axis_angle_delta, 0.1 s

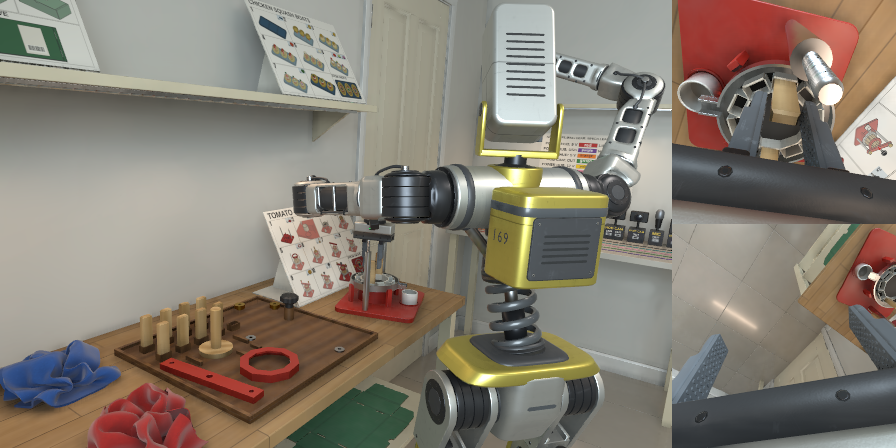R 378 -244 518, 0 0 -100, 0 100 0, 110. L 494 120 139, -1 1 -100, 56 83 0, 31. Base. Camera -788 583 522, 95 -26 -20, -26 -97 4

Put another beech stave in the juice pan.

right position: 0.0 0.0 0.0
left position: 0.0 0.0 0.2; gripper: 3.7
base: 0.0 0.0 0.0
